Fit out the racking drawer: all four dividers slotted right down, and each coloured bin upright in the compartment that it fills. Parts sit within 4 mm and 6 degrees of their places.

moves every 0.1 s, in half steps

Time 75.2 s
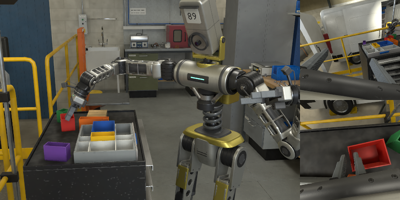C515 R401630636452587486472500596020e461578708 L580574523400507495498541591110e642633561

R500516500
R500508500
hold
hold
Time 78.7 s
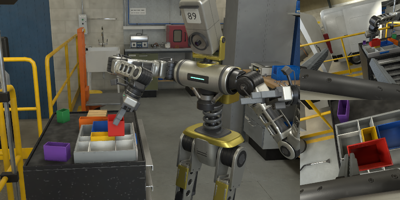C515 R468611562450586494488500599002e464564631 L580574523400507495498541591110e642633561

R546516452
R527512469498502500500
R515510485
R504506494
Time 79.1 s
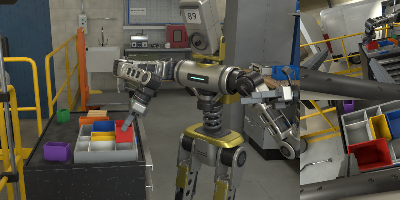C515 R474614555450586495491500600002e470566623 L580574523400507495498541591110e642633561

hold
hold
hold
R500504502
R500512502
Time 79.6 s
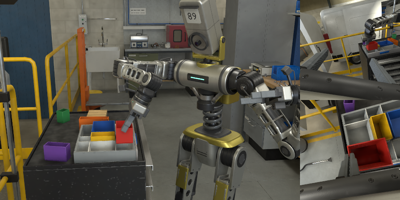C515 R475614555450586495490501600002e470566623 L580574523400507495498541591110e642633561

R500524500502500500500
R500532500
R502534500
R502534500
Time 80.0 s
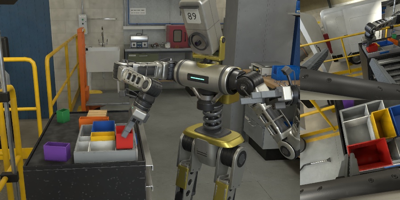C515 R475620555450587495490500600002e470569622 L580574523400507495498541591110e642633561

R500536500
R500540500
R500536500
R500528500
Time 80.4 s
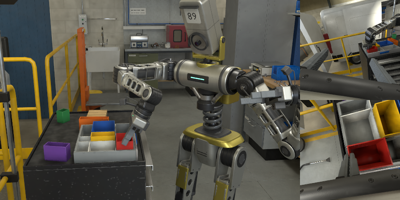C515 R475628555450586495490500600002e470573622 L580574523400507495498541591110e642633561

R500518502
R500510500
R500504500
hold
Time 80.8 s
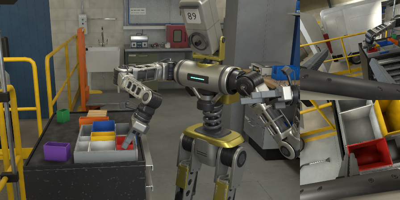C515 R475631555450586495490500600002e470575622 L580574523400507495498541591110e642633561

hold
R500500500500500498518
hold
R500500500500500500500
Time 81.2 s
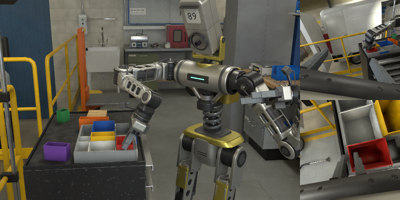C515 R475631555450587495490500600020e470575622 L580574524400507495498541591110e642633561

hold
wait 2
R500490500
R500478502
R494464508500496500500
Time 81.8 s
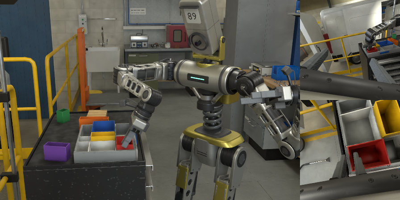C515 R475628555450587495490500599020e470574622 L580574523400507495498541591110e642633561

R487456517500490500500
R475458533500482498500
R460464550502474498500
R447480570502464498500
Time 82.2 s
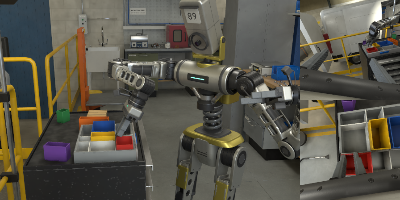C515 R468620564452587488474499597020e463569632 L580574523400507495498541591110e642633561

R439494584502458498500
R434502589502454498500
R434504591504452498500
R434506593504452498500e480506653
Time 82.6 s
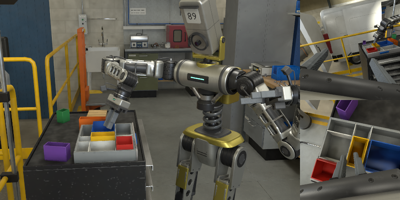C515 R454620583460588474443498582020e452569661 L580574523400507495498541591110e641633561

R434506593504454498500
R432504593502454498500
R432504593502452498500
R434506595504452498500
